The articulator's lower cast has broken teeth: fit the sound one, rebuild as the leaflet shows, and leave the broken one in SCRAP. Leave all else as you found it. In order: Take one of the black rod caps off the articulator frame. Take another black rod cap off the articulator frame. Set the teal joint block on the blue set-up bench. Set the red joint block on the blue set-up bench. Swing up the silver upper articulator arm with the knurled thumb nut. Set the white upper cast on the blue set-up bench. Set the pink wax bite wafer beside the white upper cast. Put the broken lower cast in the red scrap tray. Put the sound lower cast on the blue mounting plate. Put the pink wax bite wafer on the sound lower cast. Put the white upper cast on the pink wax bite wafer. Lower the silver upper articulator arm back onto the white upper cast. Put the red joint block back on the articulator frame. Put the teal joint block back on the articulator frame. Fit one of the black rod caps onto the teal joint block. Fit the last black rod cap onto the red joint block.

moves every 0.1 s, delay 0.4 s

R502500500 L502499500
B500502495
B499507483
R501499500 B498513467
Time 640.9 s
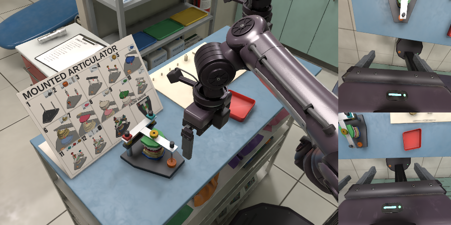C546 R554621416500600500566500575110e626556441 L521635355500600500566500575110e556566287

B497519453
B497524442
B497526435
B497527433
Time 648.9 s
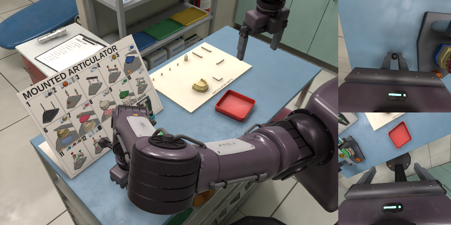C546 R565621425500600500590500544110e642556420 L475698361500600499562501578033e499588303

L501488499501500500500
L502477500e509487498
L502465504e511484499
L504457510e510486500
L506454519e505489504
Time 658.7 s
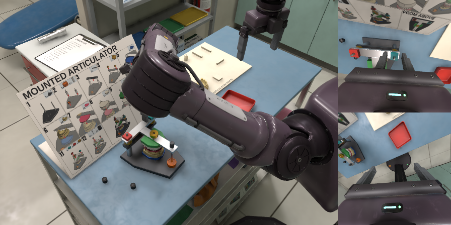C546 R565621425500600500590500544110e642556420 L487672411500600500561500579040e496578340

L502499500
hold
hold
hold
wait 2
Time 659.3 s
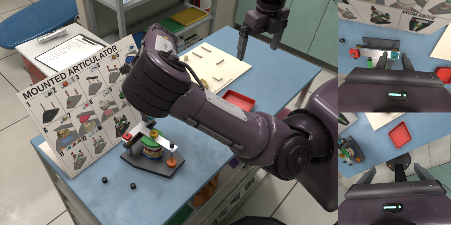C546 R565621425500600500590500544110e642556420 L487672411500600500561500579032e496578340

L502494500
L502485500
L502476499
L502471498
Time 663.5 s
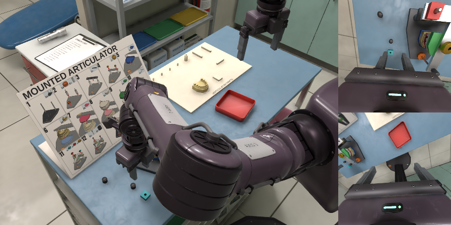C546 R565621425500600500590500544110e641556420 L480674365500600500562500578040e508579300

L489496531
L493505521
L497515510
L500519503
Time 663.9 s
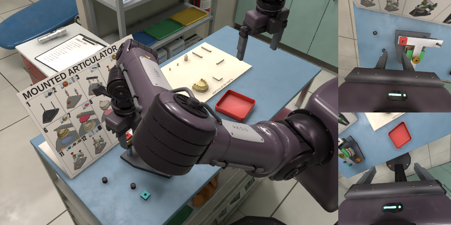C546 R565621425500600500590500544110e642556420 L472664383500600500561500579040e502576316

L501516500
L501510499
hold
hold
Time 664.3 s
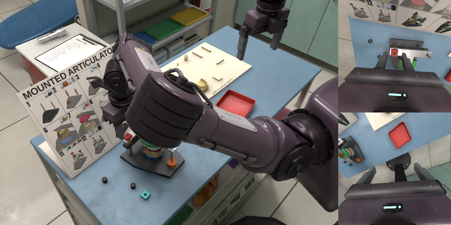C546 R565621425500600500590500544110e642556420 L470670389500600500561500579040e499577323

hold
hold
L501499499500500500460
hold
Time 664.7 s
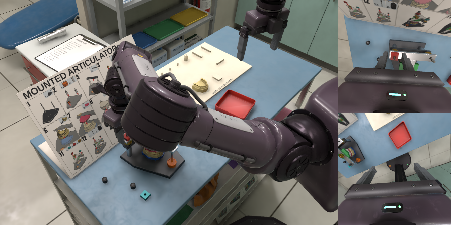C546 R565621425500600500590500544110e642556420 L470673389500600500561500579040e498578323

hold
hold
hold
hold
L502494500
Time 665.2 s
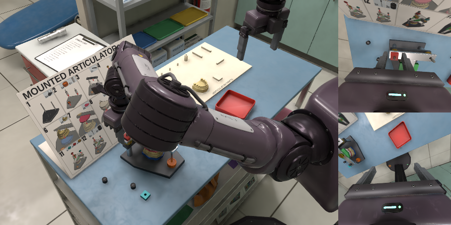C546 R565621425500600500590500544110e642556420 L470673389500600500561500579026e498578323

L502485500
L501477499
L501473499
L495480496
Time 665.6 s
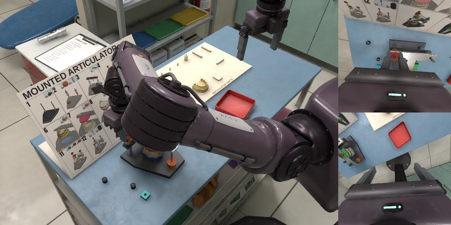C546 R565621425500600500590500544110e642556420 L470672389500600500561500579021e498578323

L486494489
L478509484
L471522481e493508502
L470532479500501501500
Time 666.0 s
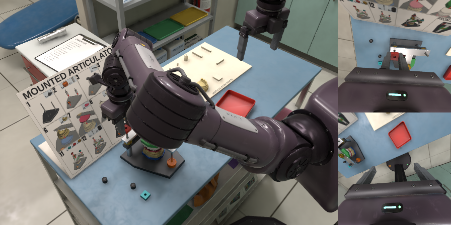C546 R565621425500600500590500544110e642556420 L469663388500600500561500579021e501575322

L472537480
L476540483
L481542487
L487539490
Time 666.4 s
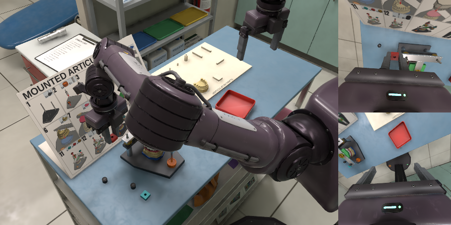C546 R565621425500600500590500544110e641556420 L455674380500600500562500578021e498578321

L493533494
L498525497
L501517498
L502508500
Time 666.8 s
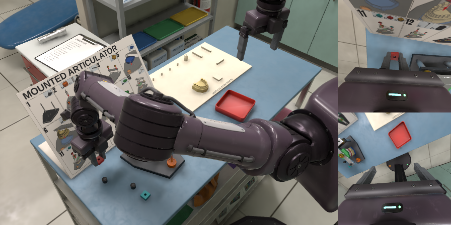C546 R565621425500600500590500544110e642556420 L447690375500600500562500578021e492587323

L502502500
hold
hold
L502499499500500500519
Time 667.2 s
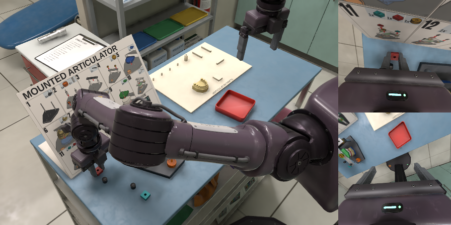C546 R565621425500600500590500544110e642556420 L446699374500600500562500578021e490592324

hold
hold
hold
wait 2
L501493499e501495505
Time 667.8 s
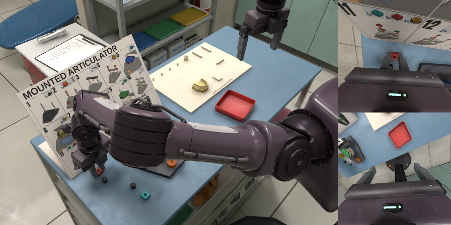C546 R565621425500600500590500544110e642556420 L446699374500600500562500578025e490592324

L501483499
L503471501500500500500
L506461501
L511456503
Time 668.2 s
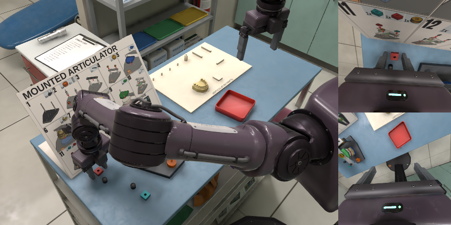C546 R565621425500600500590500544110e642556420 L446697374500600500562500578040e490591324

L517455506
L525458509
L532462511e513481498
L537469514e512484499
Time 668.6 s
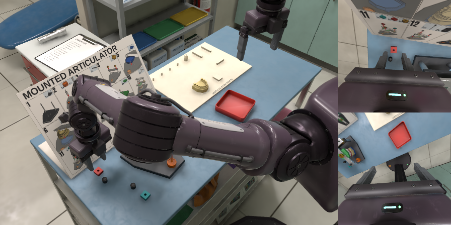C546 R565621425500600500590500544110e642556420 L448682375500600500562500578040e495584321

L542476516e509489499
L545485517500499499500
L546492518
L544500517
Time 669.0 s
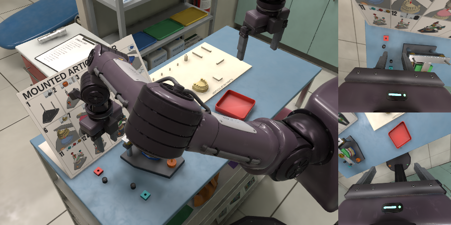C546 R565621425500600500590500544110e642556420 L461666380500600500562500578040e501576318

L540507515
L530514512
L517521506
L508522502
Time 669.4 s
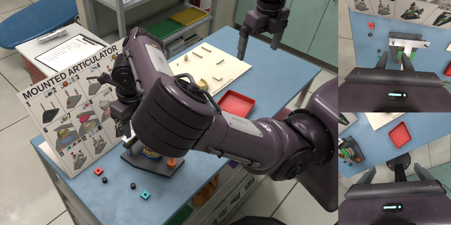C546 R565621425500600500590500544110e641556420 L481662388500600500561500579040e502574318

L503518500
L502512500
L502506499
hold
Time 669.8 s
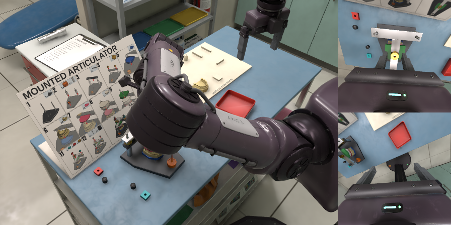C546 R565621425500600500590500544110e641556420 L489671391500600499561500579040e499577320

L501499500
hold
hold
hold
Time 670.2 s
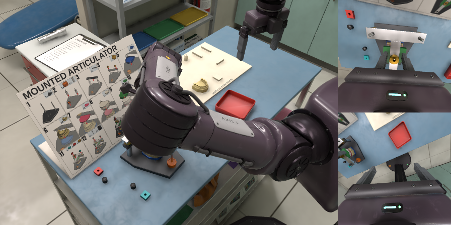C546 R565621425500600500590500544110e642556420 L490674391501600500561500579040e498579321

L501499499500500500460
hold
hold
hold
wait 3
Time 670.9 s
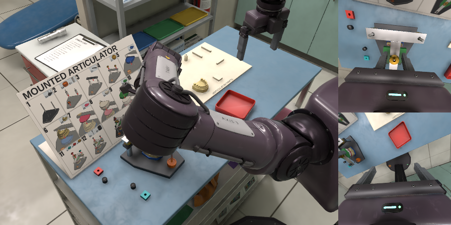C546 R565621425500600500590500544110e642556420 L489674391501600500562500579040e498579321

hold
L502494500
L502486500500500501500
L502476499e509489498
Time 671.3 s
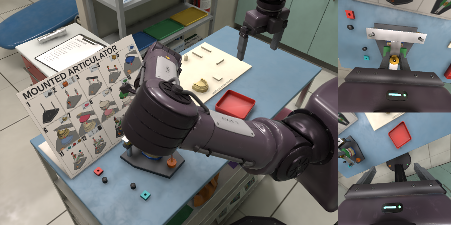C546 R565621425500600500590500544110e642556420 L489674391501600500561500579025e498579321

L502467499e512486496
L503464499e511487497
L505469498e510489498
L507477498e508491498
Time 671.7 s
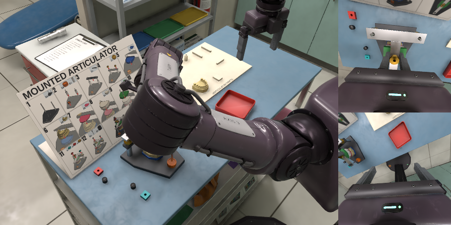C546 R565621425500600500590500544110e642556420 L489667391500600500561500579025e500576320

L506482499
L505488499
L503494499
hold
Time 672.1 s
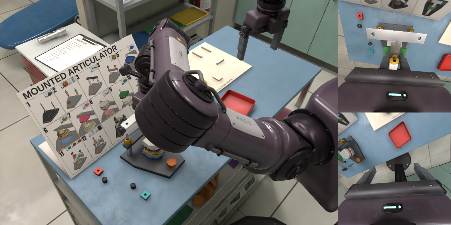C546 R565621425500600500590500544110e642556420 L491656391500600500562500579025e504572318

hold
hold
hold
B500501501
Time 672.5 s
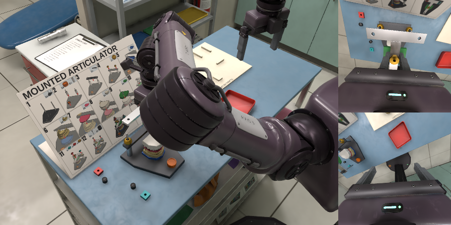C546 R565621425500600500590500544110e641556420 L492653391500600500561500579025e506571317

B499503501
B499505502
B498506502
B498507503
L502498499 B498509504
B498509504
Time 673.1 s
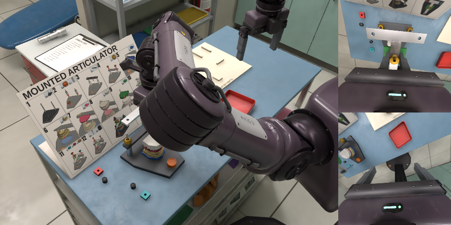C546 R564621424500600500590500544110e640556420 L491653390500600500561500579025e505571316

B498509504
B498510504
B497510504
B497509504
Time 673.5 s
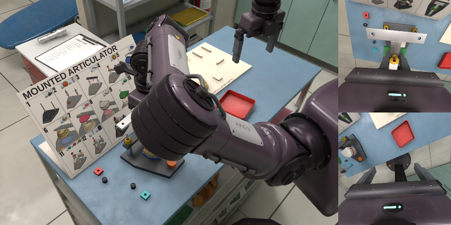C546 R560621421500600500589500545110e637556417 L487653386500600500560500580025e502571312

B498509504
B498508503
B498507503
B499506503
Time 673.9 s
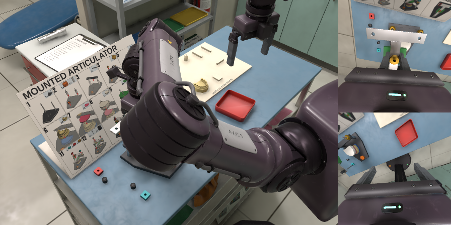C546 R556621417500600500589500546110e633556415 L483653381500600500559500580025e499571308

B499504502
B499503501
hold
hold
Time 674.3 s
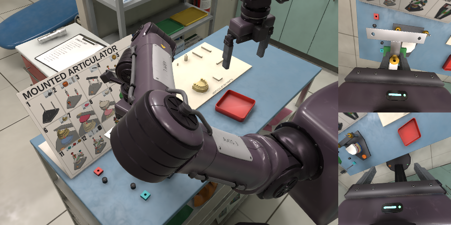C546 R553621414500600500588500547110e629556413 L481653378500600500559500581025e497571305

B500501501
B499503502
B499505502
B498507502
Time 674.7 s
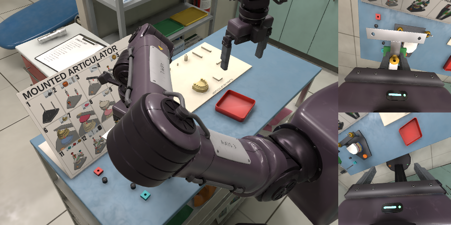C546 R552621414500600500588500547110e629556412 L480653377500600500558500581025e497570304

B498508503
B498508504
B498509504
B497509504
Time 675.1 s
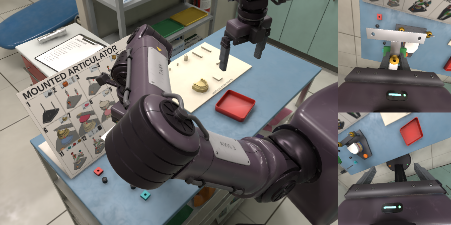C546 R550621412500600500588500548110e626556411 L478653375500600500558500582025e495571302

B497510504
B498510504
B498509504
B498508504
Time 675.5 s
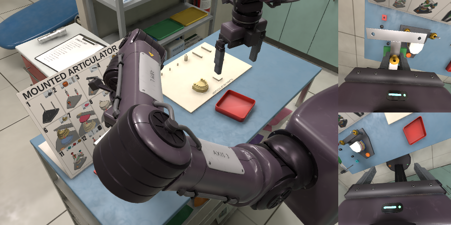C546 R546621409500600500587500549110e623556409 L475653371500600500557500582025e493571298

B498508503
B498507503
B499505502
B499504502
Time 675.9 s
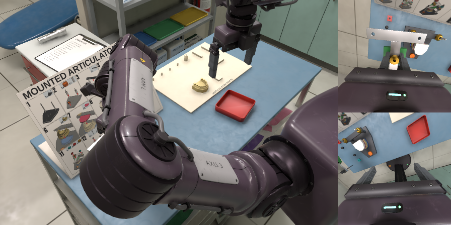C546 R542621405500600500587500550110e619556406 L471653366500600500556500583025e490571294

B499503501
hold
B500501500
B500502501
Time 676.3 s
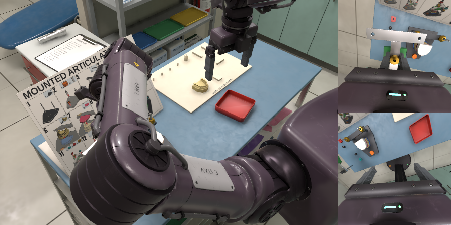C546 R540621403500600500586500550110e616556404 L469653363500600500555500583025e488571291

B499503502
B499505502
B498507503
B498508503
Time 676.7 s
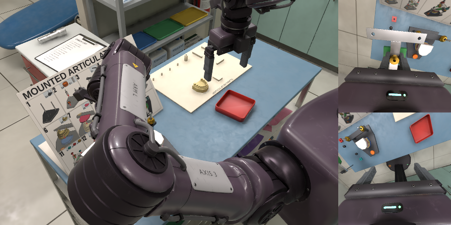C546 R539621402500600500586500551110e616556404 L469653363500600500555500583025e488571291

B498508504
B498509504
B497510504
B497510504
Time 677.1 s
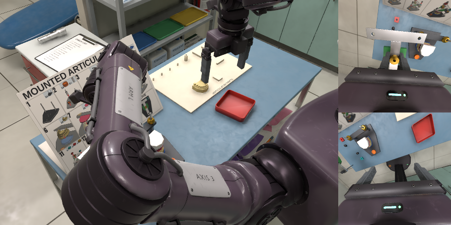C546 R536621400500600500586500551110e613556402 L466653359500600500554500584025e486571287

B498509504
B498509504
B498509504
B498508503
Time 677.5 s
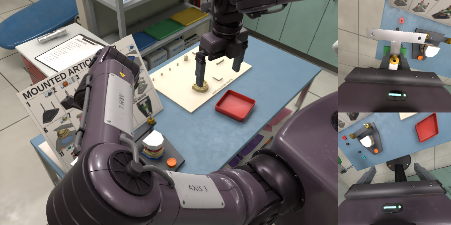C546 R532621396500600500585500552110e609556399 L463653355500600500553500585025e484571283

B498506502
B499505502
B499504502
hold
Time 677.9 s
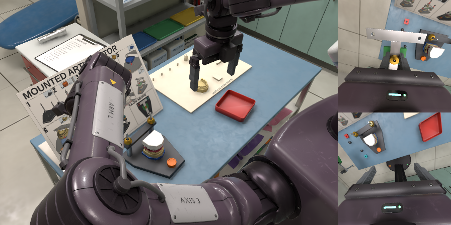C546 R529621392500600500585500553110e605556397 L459653350500600500552500585025e481571279

hold
B500501501
B499503501
B499504502
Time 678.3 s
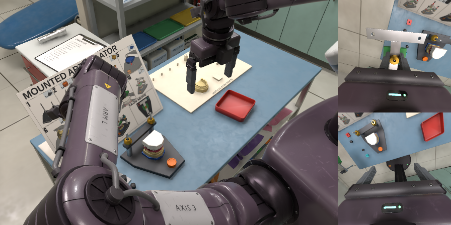C546 R527621391500600500584500554110e604556395 L458653348500600500552500585025e480570277

B499505502
B498507503
B498508503
B498509504
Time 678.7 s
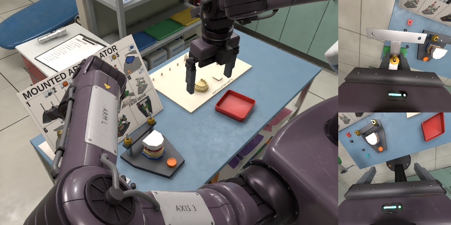C546 R526621390500600500584500554110e603556395 L458653347500600500552500586025e480571276

B498509504
B498509504
B497510504
B497510504
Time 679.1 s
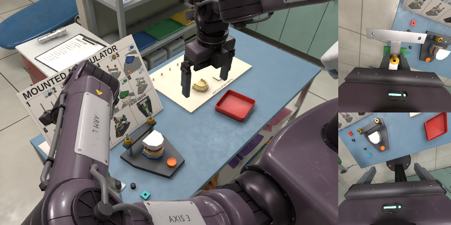C546 R523621387500600500584500555110e599556392 L455653343500600500551500586025e478571272

B498509504
B498508504
B498507503
B499506502
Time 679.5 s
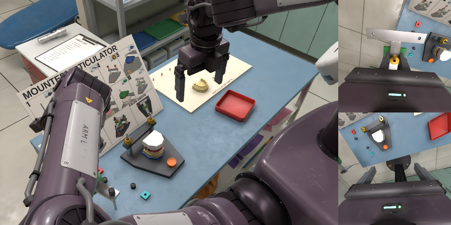C546 R519621383500600500583500556110e596556389 L451653339500600500550500587025e475571268

B499505502
B499504502
hold
B499503501
